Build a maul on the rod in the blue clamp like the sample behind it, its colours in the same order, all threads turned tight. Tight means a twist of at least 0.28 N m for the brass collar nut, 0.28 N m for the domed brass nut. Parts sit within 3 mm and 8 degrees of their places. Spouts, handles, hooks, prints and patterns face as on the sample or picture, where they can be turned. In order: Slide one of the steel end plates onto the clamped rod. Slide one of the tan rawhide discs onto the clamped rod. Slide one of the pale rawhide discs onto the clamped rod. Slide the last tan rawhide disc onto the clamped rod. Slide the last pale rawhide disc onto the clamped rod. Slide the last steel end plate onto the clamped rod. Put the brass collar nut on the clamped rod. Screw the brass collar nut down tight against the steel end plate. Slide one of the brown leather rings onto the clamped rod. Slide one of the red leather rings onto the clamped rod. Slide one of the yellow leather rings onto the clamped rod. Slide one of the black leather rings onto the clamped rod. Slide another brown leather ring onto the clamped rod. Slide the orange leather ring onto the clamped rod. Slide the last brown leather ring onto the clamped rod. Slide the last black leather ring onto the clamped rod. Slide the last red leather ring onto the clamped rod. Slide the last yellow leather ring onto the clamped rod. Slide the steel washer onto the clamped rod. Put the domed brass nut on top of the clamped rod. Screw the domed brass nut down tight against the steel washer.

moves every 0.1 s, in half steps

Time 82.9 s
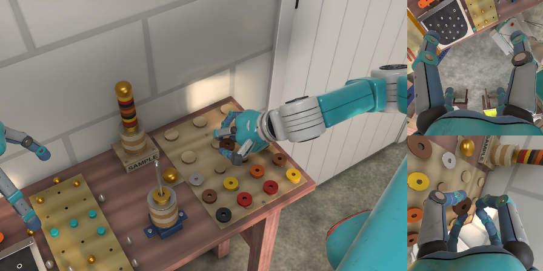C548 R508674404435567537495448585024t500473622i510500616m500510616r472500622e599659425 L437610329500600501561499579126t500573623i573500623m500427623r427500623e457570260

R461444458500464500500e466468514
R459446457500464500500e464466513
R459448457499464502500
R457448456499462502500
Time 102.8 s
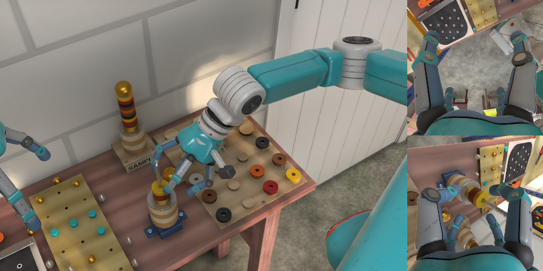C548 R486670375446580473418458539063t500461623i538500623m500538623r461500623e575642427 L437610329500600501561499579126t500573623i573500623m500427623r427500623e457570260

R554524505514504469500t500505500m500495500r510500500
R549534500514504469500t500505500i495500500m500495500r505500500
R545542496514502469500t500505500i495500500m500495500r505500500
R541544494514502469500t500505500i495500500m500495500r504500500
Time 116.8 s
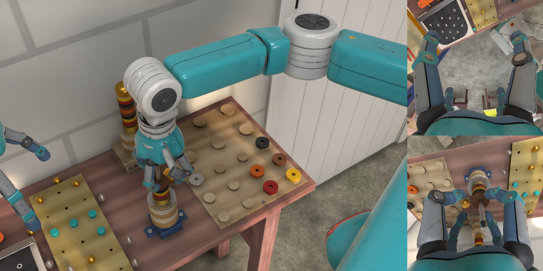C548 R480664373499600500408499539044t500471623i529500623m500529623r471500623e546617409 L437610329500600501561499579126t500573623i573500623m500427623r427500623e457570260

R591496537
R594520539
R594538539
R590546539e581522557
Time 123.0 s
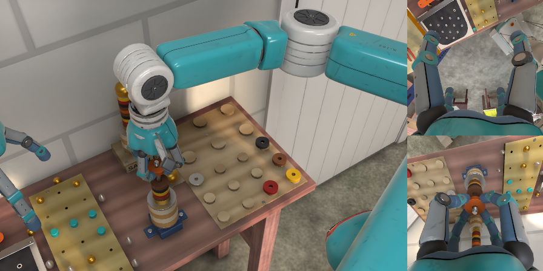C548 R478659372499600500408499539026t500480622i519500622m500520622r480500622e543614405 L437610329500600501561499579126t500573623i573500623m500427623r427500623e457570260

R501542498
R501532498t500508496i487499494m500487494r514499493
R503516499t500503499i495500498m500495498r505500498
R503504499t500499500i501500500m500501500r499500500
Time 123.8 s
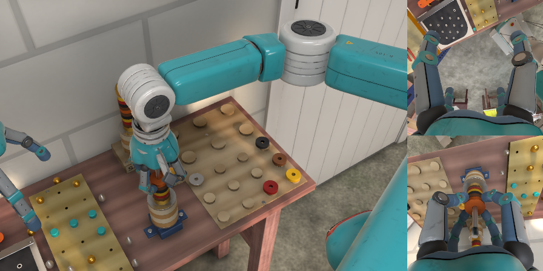C548 R478667372499600500408499539033t500477622i523500622m500523622r476500622e543619405 L437610329500600501561499579126t500573623i573500623m500427623r427500623e457570260

R503496499t500495501m500505501
R503492499m500504501r496500501
R506480501t500499501i502500501e502484505
R514464503t500499500
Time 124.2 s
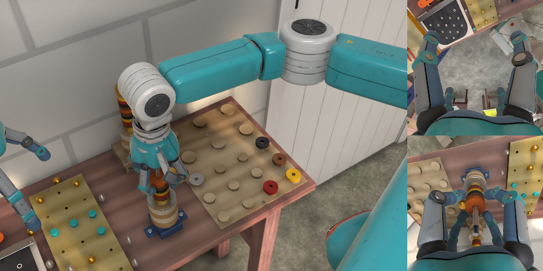C548 R478665372499600500408499539043t500471623i528500623m500528623r471500623e544617405 L437610329500600501561499579126t500573623i573500623m500427623r427500623e457570260

R538460513
R563466526
R583486536
R590506539
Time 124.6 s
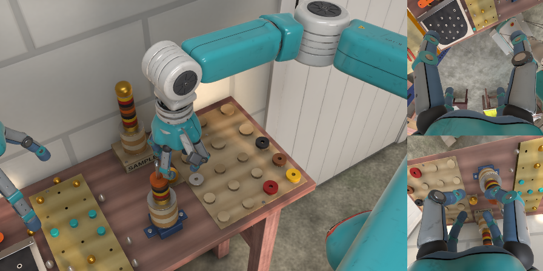C548 R490659377499600500408499539044t500471623i529500623m500529623r471500623e552616416 L437610329500600501561499579126t500573623i573500623m500427623r427500623e457570260

R590520539
R587528540
R585534541
R585538541
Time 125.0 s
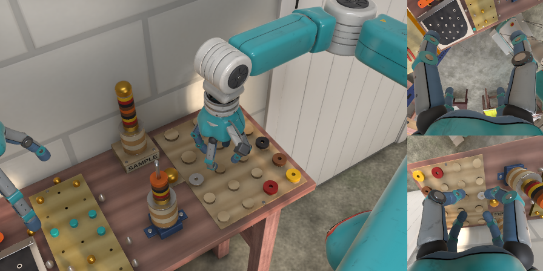C548 R509666386499600500408499539044t500471623i529500623m500529623r471500623e568621428 L437610329500600501561499579126t500573623i573500623m500427623r427500623e457570260

R581542539
R578544540e586512535
R577548542e587512528
R576550545501500498500
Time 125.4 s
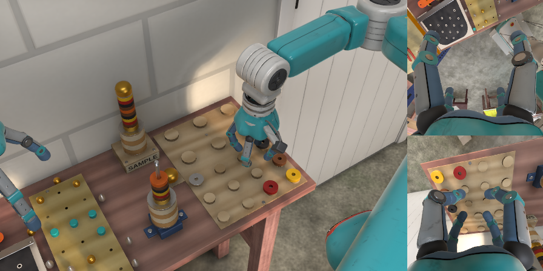C548 R526675395499600500408499539044t500471623i529500623m500529623r471500623e587624436 L437610329500600501561499579126t500573623i573500623m500427623r427500623e457570260

R571554545
R564556546
R555558546
R543558547
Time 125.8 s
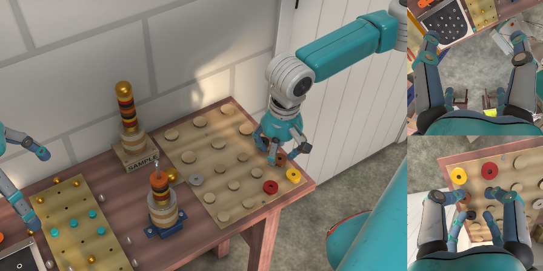C548 R539688406499600500408500539045t500471623i529500623m500529623r471500623e604628439 L437610329500600501561499579126t500573623i573500623m500427623r427500623e457570260

R525548540
R508532529
R499516515
hold
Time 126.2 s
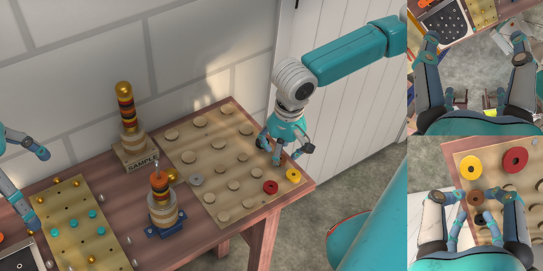C548 R542696412499600500408500539045t500471623i529500623m500529623r471500623e609630438 L437610329500600501561499579126t500573623i573500623m500427623r427500623e457570260

hold
hold
R501508498
R499520497
R499524497
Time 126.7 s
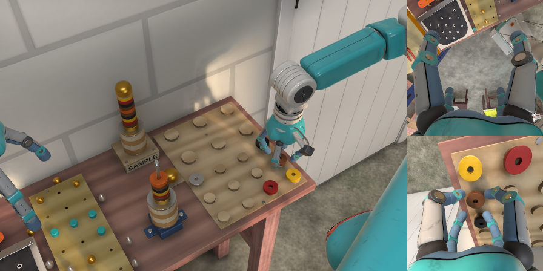C548 R542699412500600500408500539045t500471623i529500623m500529623r471500623e609631438 L437610329500600501561499579126t500573623i573500623m500427623r427500623e457570260

R501520498t500504500i495500500m500496500r505500500
R501512498t500511500i487500500m500488500r513500500
Rt500511500m500488500
Rt500503500i497500499m500497499r503500499
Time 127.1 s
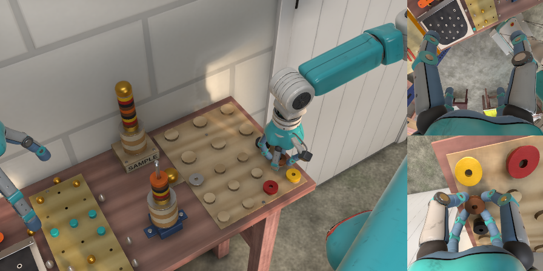C548 R542702412499600500408500539032t500477623i522500624m500523624r477500624e609633438 L437610329500600501561499579126t500573623i573500623m500427623r427500623e457570260

Rt500504498i491500496m500492496r509500496
Rt500510495i484500491m500485492r516500491
Rt500513494i480500490m500481491r520500490
R501496498t500512494
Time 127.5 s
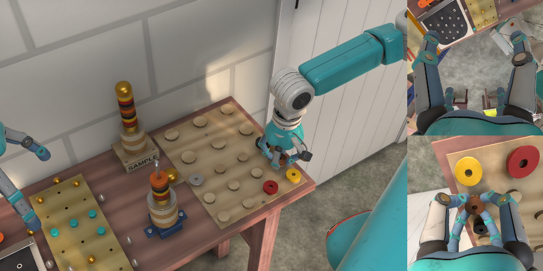C548 R542702412499600500408500539027t500480623i520500623m500520622r480500623e609633438 L437610329500600501561499579126t500573623i573500623m500427623r427500623e457570260

R497482496m500483492r518500491
R488464492
R473446482
R458436472
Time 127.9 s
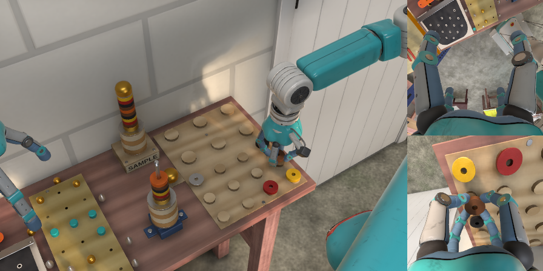C548 R540697411499600500408500539026t500480622i519500623m500520622r480500622e606631438 L437610329500600501561499579126t500573623i573500623m500427623r427500623e457570260

R444430465
R437430461
R436432458e420476489
R434434457
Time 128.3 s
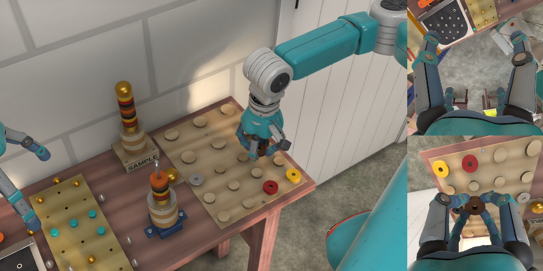C548 R526681402500600500408500539026t500480622i519500623m500519622r480500622e590627437 L437610329500600501561499579126t500573623i573500623m500427623r427500623e457570260

R432436456
R432440454
R432440454
R429442455
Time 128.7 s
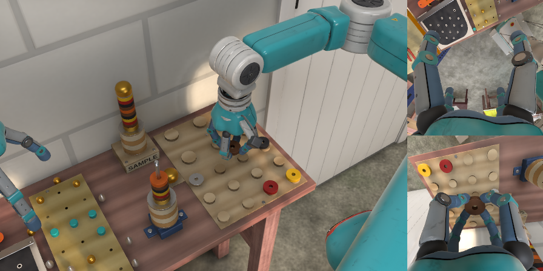C548 R511668393500600500408500539026t500480622i519500623m500519622r480500622e573622431 L437610329500600501561499579126t500573623i573500623m500427623r427500623e457570260

R429444455
R428446452
R428448452
R426452451
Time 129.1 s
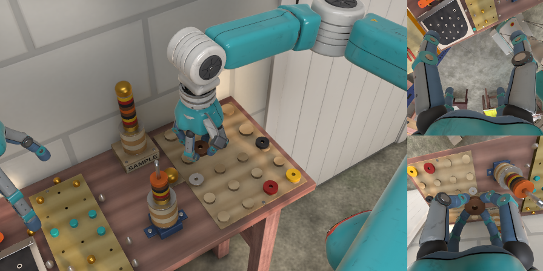C548 R495657383500600500408500539026t500480622i519500623m500519622r480500622e557615420 L437610329500600501561499579126t500573623i573500623m500427623r427500623e457570260

R427458454
R432466456
R447478464
R462488474
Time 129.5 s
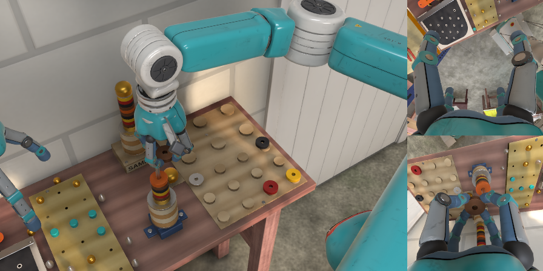C548 R481651374500600500408500539026t500480622i519500623m500519622r480500622e544610407 L437610329500600501561499579126t500573623i573500623m500427623r427500623e457570260

R480494487
hold
R503498499
hold
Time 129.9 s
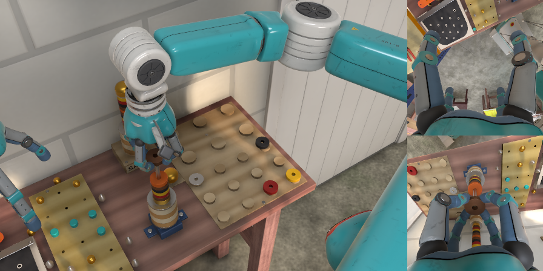C548 R478650372500600500408500539026t500480622i519500623m500519622r480500622e542609404 L437610329500600501561499579126t500573623i573500623m500427623r427500623e457570260

hold
R501502498
R500506500
R502512501
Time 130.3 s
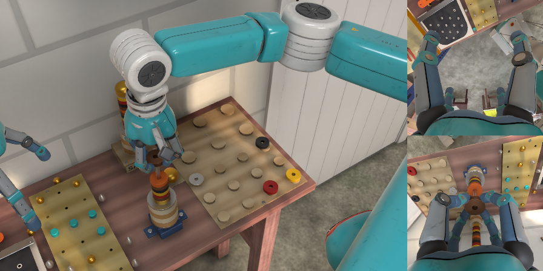C548 R478651372500600500408500539026t500480622i519500623m500519622r480500622e542610404 L437610329500600501561499579126t500573623i573500623m500427623r427500623e457570260

R503512499
R503506499
R501500498
hold
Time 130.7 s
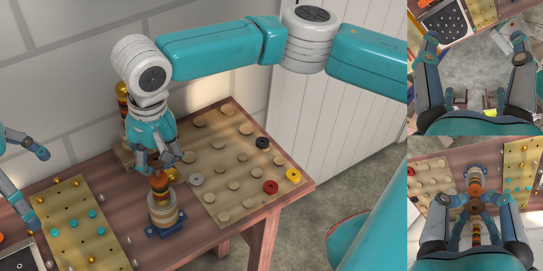C548 R478653372500600500408500539026t500480622i519500623m500519622r480500622e543611404 L437610329500600501561499579126t500573623i573500623m500427623r427500623e457570260

hold
R503508499
R501522498
R501534498e504512505
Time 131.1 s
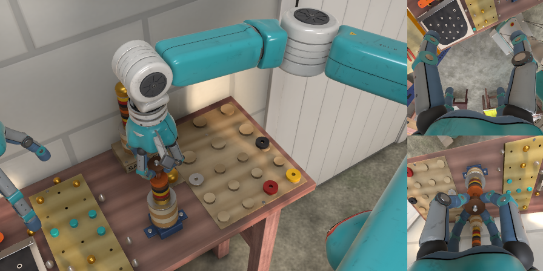C548 R478657372500600500408500539026t500480622i519500623m500519622r480500622e543613404 L437610329500600501561499579126t500573623i573500623m500427623r427500623e457570260

R501540498e504516505
R502534501
R503526499t500509496i486499494m500487495r514499494
R503514499t500503498i495500498m500496498r505500498
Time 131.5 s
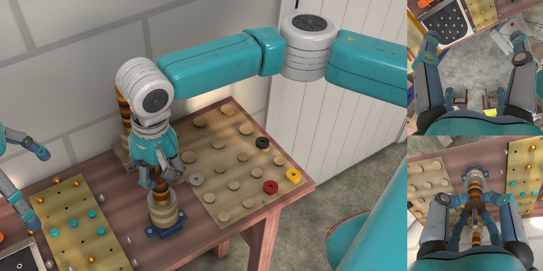C548 R478664372500600500408500539026t500480622i520500623m500520623r480500623e543616405 L437610329500600501561499579126t500573623i573500623m500427623r427500623e457570260

R501506498t500499500i501500500m500501500r499500500
Rt500498500i502500500m500502500r498500500
Rt500497500i503500500m500503500r497500500
Rt500496500i504500500m500504500r496500500
Rt500493500i507500500m500507500r493500500
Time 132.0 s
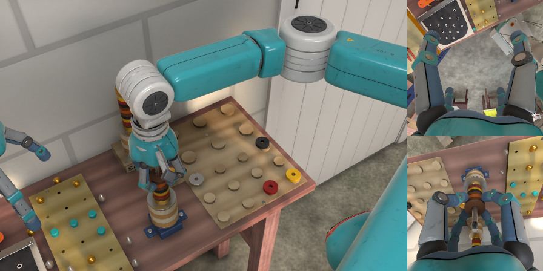C548 R478665372500600500408500539033t500476622i523500623m500523623r477500623e543617405 L437610329500600501561499579126t500573623i573500623m500427623r427500623e457570260

hold
Rt500497500
R502492501t500499500
R502476501t500500501
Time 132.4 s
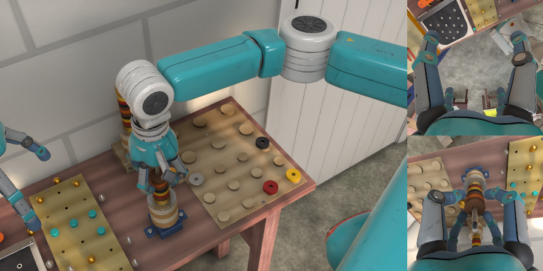C548 R478665372500600500408500539044t500471622i529500623m500529623r471500623e543616405 L437610329500600501561499579126t500573623i573500623m500427623r427500623e457570260

R504456502
R511434505
R521422515
R542440537
